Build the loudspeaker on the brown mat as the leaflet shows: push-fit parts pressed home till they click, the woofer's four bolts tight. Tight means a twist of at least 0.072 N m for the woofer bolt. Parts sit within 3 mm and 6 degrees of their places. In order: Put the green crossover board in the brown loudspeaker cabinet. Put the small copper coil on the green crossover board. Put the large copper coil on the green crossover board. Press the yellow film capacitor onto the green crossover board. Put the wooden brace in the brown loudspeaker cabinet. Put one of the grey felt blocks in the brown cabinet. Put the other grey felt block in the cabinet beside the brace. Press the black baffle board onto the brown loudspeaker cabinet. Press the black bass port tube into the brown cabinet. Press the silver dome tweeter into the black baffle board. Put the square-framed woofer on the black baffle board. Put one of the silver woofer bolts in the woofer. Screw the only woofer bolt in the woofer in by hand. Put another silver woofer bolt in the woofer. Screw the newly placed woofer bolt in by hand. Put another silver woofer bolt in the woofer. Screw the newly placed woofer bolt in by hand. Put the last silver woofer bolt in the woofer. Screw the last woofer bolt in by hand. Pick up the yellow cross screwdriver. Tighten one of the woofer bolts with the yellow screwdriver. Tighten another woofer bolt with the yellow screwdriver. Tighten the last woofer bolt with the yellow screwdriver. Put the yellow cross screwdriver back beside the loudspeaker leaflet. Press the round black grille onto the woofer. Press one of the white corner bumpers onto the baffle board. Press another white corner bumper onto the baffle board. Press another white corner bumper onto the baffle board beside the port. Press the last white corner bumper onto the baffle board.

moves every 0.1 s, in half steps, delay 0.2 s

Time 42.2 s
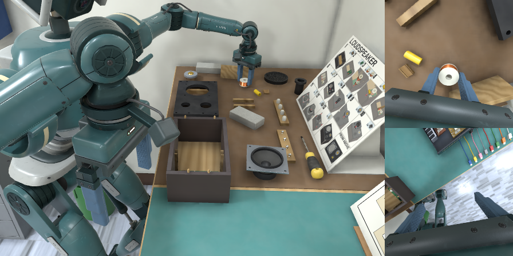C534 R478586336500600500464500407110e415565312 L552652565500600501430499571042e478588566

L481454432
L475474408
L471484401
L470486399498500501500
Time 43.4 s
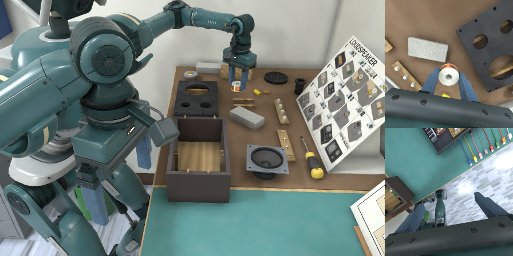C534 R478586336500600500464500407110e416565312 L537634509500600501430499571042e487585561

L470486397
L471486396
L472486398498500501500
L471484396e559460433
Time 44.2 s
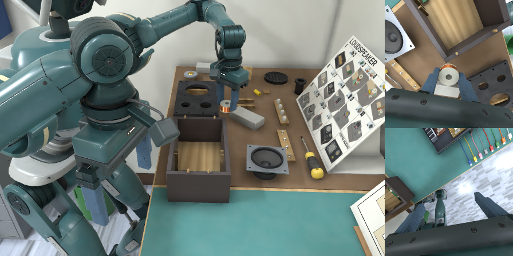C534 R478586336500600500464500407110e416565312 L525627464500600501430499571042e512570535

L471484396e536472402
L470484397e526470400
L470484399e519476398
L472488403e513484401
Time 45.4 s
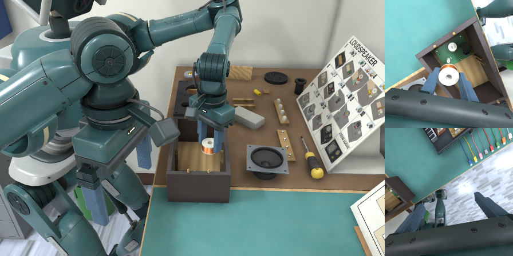C534 R478586336500600500464500407110e415565312 L513627419500600500430500571042e523564492

L499520498
L498542496
L499562498
L500568500
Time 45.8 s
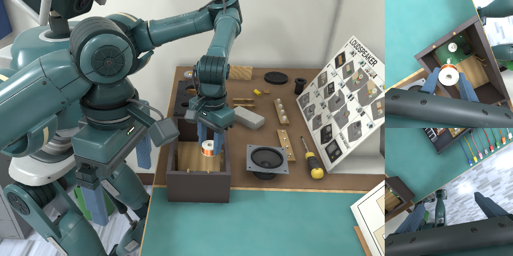C534 R478586336500600500464500407110e415565312 L513632419500600501430499571042e524566491

L500560500
L500540500
L500520500
hold
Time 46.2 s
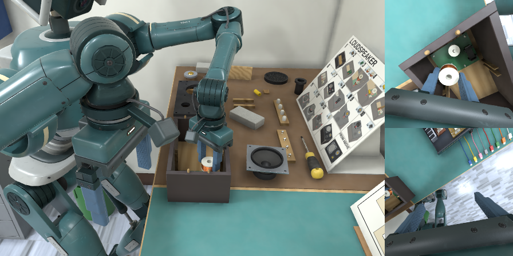C534 R478586336500600500464500407110e415565312 L513645419500600501430499571042e525573490

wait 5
L500498500
hold
hold
hold
hold
L501500502
hold
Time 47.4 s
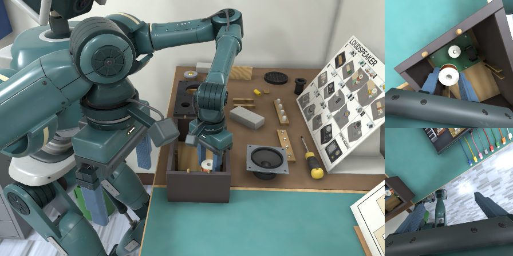C534 R478586336500600500464500407110e415565312 L513645419500600501430499571042e525573490

L498504501
L498508501
L500510500
L500510500
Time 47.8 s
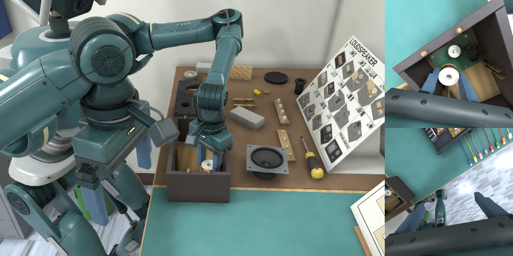C534 R478586336500600500464500407110e415565312 L513646419500600501430499571042e525574490

L500510500
L500512500
L500510500
L500510500
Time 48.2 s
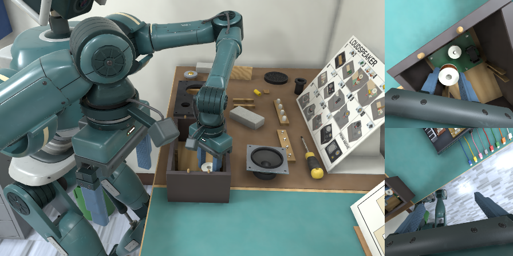C534 R478586336500600500464500407110e415565312 L513649419500600501430499571042e526575490

L500510500
L500508500
L500506500
L500508500e500498500
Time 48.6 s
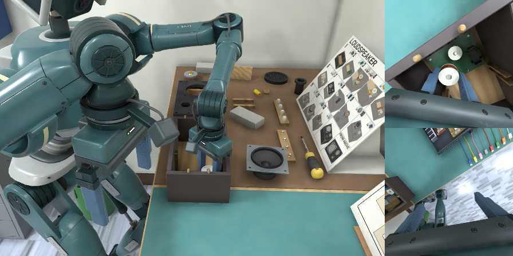C534 R478586336500600500464500407110e415565312 L513651419500600501430499571042e526576489

L500508500e500498500
L500506500e500498500
L500506500
L500498500
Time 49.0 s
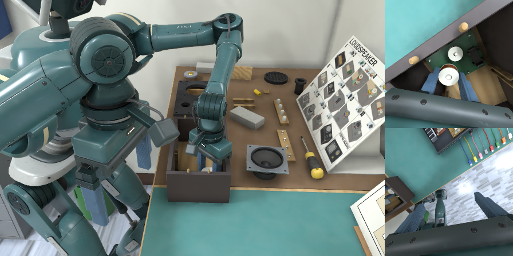C534 R478586336500600500464500407110e416565312 L513653419500600501430500571042e526576489

hold
hold
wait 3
L500500500500500500515
L500500500500500500506
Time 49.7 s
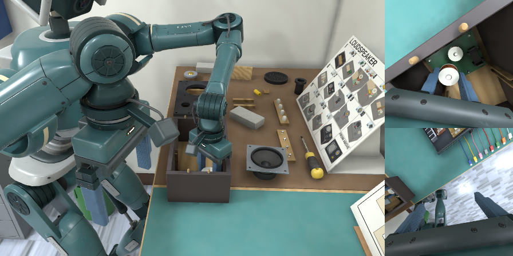C534 R478586336500600500464500407110e416565312 L513653419500600501430499571042e526576489

hold
hold
L500494500
L500470500
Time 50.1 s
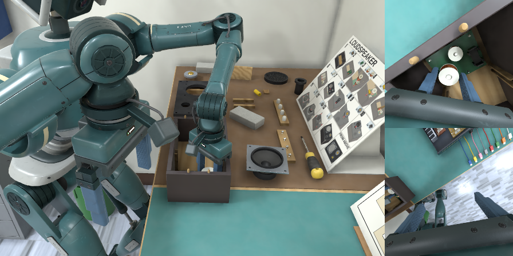C534 R478586336500600500464500407110e416565312 L513653419500600501430499571048e526576489

L500440500
L500412500
L503402505
L510422526500502500500
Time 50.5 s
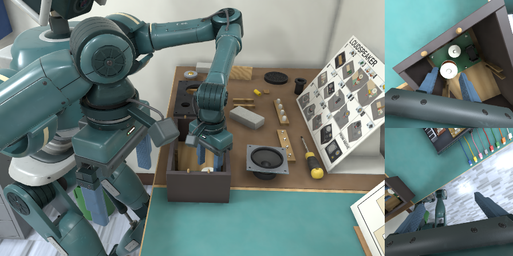C534 R478586336500600500464500407110e416565312 L513638419500600500430500571048e525570491

L520450552500504500500
L532480578500508500500
L540500596500508500500
L541510602500508500500e479512602
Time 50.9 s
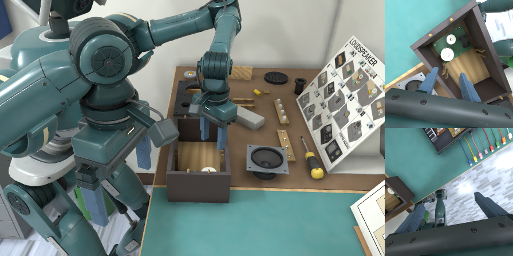C534 R478586336500600500464500407110e416565312 L517628429500600500432500573048e523566504

L541512602502508499500
L541510602502508499500
L541508602501508502500
L541508602501508502500
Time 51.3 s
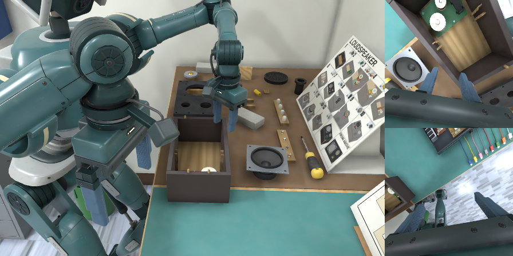C534 R478586336500600500464500407110e416565312 L526631452500600500437500577048e517570526

L541510602502508499500
L541510602502508499500e451522569
L542510604502508499500e448518564
L543508601502508499500e449522557
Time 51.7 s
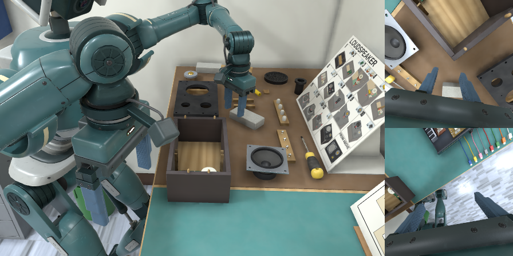C534 R478586336500600500464500407110e416565312 L534633474500600500442500581048e507576544

L541508602502508499500e453522546
L541508602500508500500e453520542
L542508604500508500500e460516532
L543510601502508499500
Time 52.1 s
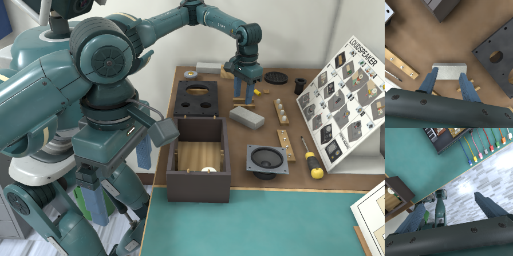C534 R478586336500600500464500407110e415565312 L543634497500600500447500585048e496580555

L543510601501508497500
L542508604501508497500
L542508604502508499500
L543510601502508499500
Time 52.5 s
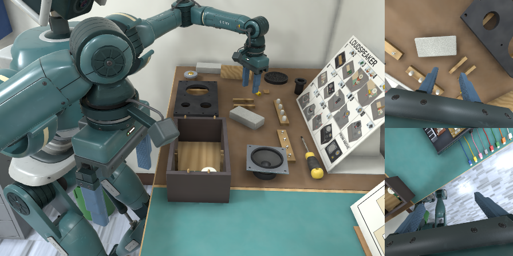C534 R478586336500600500464500407110e416565312 L553637522500600500453500588048e489584560

L542510599500508500500
L538512595500508500500
L535518583502508499500
L520532548
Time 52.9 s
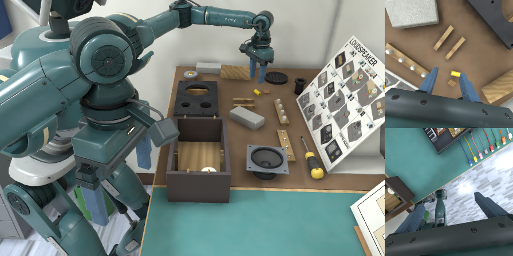C534 R478586336500600500464500407110e416565312 L561639542500600499457501590048e488584560

L509538515
L503526501
hold
hold
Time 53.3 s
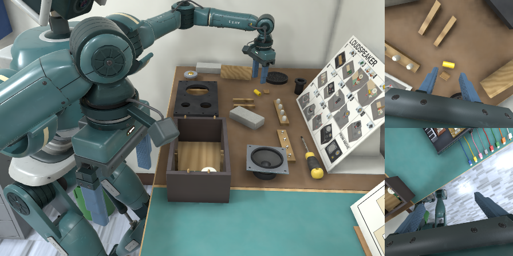C534 R478586336500600500464500407110e416565312 L563645548500600500459500591048e490585559

hold
L501516497
L501534497
L502544499
L500544500499500498500
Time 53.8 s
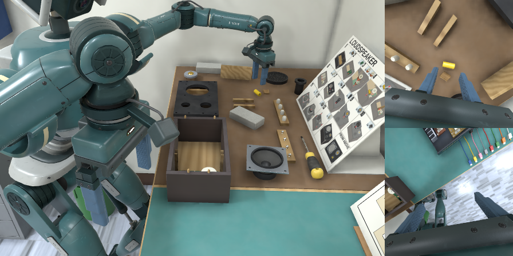C534 R478586336500600500464500407110e416565312 L564649548500600500459500591048e490586559

L500538500
L500530500
L500516500
hold
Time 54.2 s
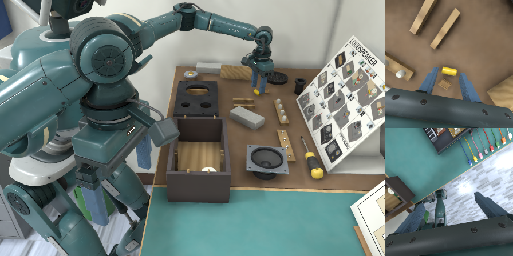C534 R478586336500600500464500407110e416565312 L564656548501600500459500591048e491587559

hold
L500500500500500500460
L500500500500500500460
L500500500500500500460
hold
L500500500500500500460
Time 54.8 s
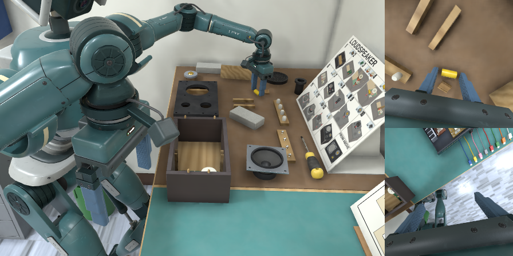C534 R478586336500600500464500407110e416565312 L564658548501600500459500591045e491587559

L500500500500500500464
hold
hold
L500496500
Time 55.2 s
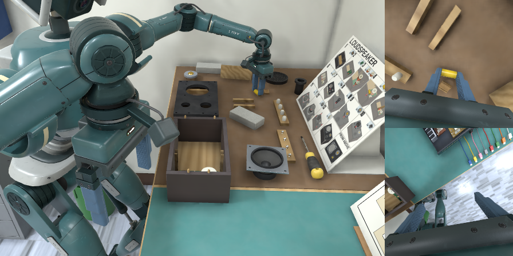C534 R478586336500600500464500407110e416565312 L564658548501600500459500591033e491587559

L499474498
L497450495
L485444474500502500500
L472450449501506502500
L461462426501508502500
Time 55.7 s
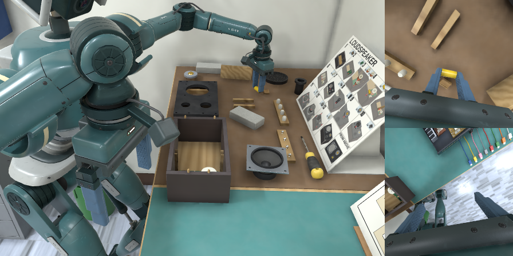C534 R478586336500600500464500407110e416565312 L562649545501600500460501591033e489586560

L455472413500508500500
L450478408500508500500
L450478408498508501500
L450478408499510503500e506490495
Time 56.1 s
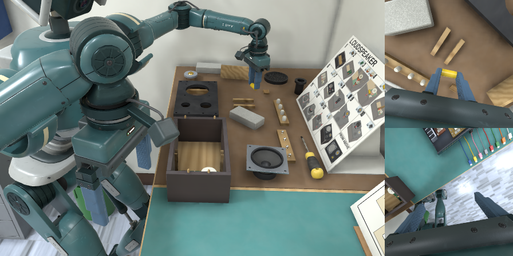C534 R478586336499600500464500407110e416565312 L555643530502600501465500594033e486586562

Re498496501 L450478408499510503500e515484491
L450478408499508503500
L452478408498508501500
L450480408498508501500
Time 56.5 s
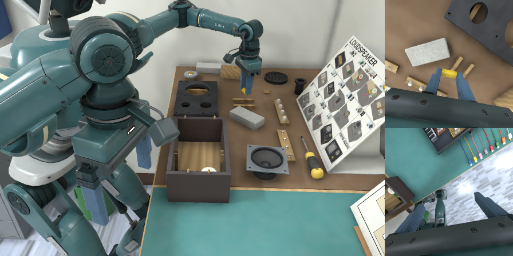C534 R478586336499600500464500407110e415565312 L543637508501600501472500596033e489583560

L450478408500510500500
L451476410501510502500
L453478409499508503500e547470458
L453478409498508501500e548466451
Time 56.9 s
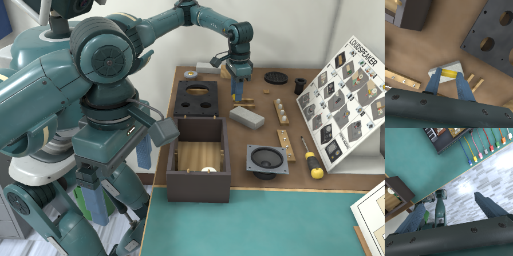C534 R478586336500600500464500407110e415565312 L533633490501600501478499597033e497580554

L450476408498508501500e549464444
L450478408498510501500
L451478410500510500500
L450478408500508500500
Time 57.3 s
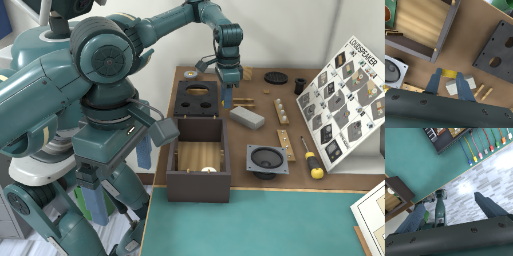C534 R478586336500600500464500407110e415565312 L523628470501600501483499599033e508572541

L450478408498508501500
L453478409498508501500e534464407
L453478409498510501500e526462404
L452476408498510501500e520466400
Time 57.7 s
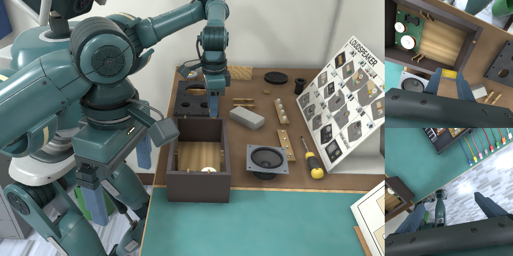C534 R478586336500600500464500407110e415565312 L512623450501600501490499600033e518565522

L451478410501508502500e513470401
L451478410500508500500
L454484416498508501500
L466512436498506501500
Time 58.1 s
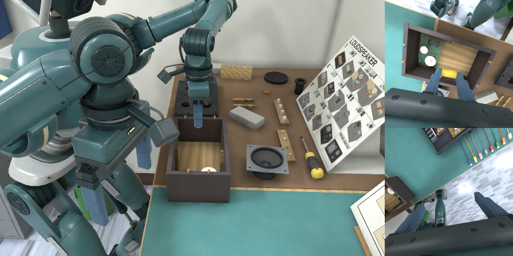C534 R478586336499600500464500407110e415565312 L501618428501600501498499600033e521557499

L480542461498504501500
L492552482
L497546495
L500528500
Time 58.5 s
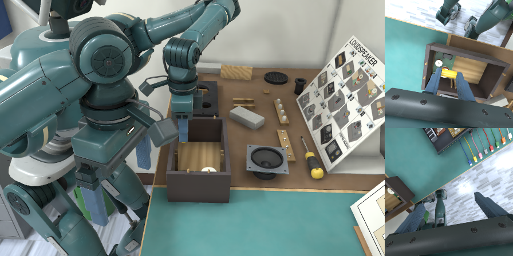C534 R478586336500600500464500407110e415565312 L496622418500600501501499600033e521560487

L501510502
hold
hold
L500524500
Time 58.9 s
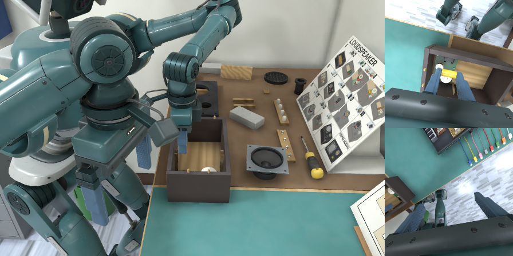C534 R478586336500600500464500407110e415565312 L496627418500600500501500600033e522562487

L500552500e505518491
L500574500
L500582500
L500570500
